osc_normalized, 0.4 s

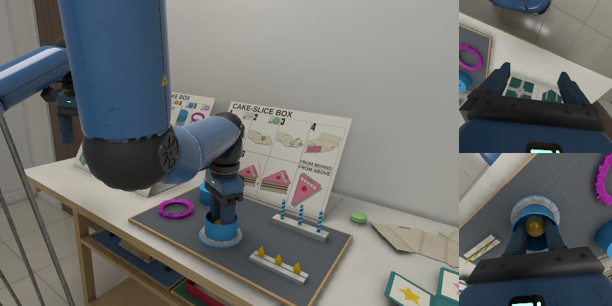R 414 -187 46, 0 0 -100, 61 79 0, 37. L 392 211 187, 0 0 -100, 0 100 0, 94. Base. Camera -149 -434 413, 88 37 -30, 40 -92 4

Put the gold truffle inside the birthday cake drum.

[0.002, 0.000, 0.018, 0.000, 0.000, 0.000, -0.11, 0.000, 0.000, 0.000, 0.000, 0.000, 0.000, -1.00, 0.000, 0.000, 0.000]
